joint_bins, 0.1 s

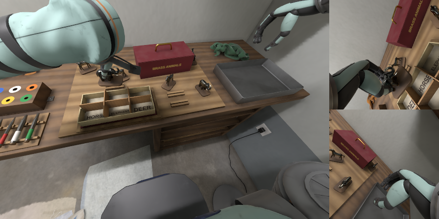R joints 76 116 -37 110 129 -86 50, 470 -409 247, 0 0 -100, 100 0 0, 32, tips 13 17 104, 18 62 105, 4 62 105. L joints 103 43 -60 114 118 -153 132, 523 80 160, 11 37 -92, -99 9 -9, 14, tips 12 -25 104, 17 -50 106, 4 -53 105. Torso joints 153. Base. Camera 200 -21 400, 52 -18 -84, -24 -97 6

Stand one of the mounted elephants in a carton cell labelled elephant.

128 127 128 128 127 129 128 102 128 128 128 128 128 128 128 128 128 147 131 105 140 134 144 142 0 128 128 128 128 128 128 128 128 128 129 128 128 128
